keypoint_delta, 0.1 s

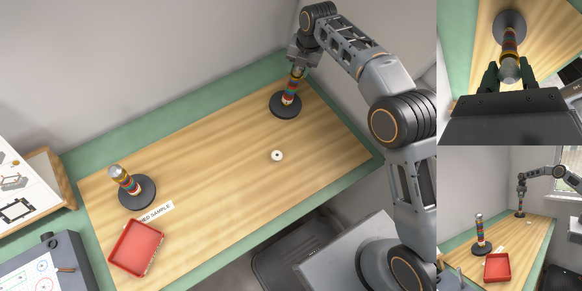R 243 690 584, 0 100 0, 91 0 -41, 39. Base. Camera 1717, -1 91 42, 100 1 0

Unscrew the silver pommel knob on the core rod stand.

R499498501503500475501500522
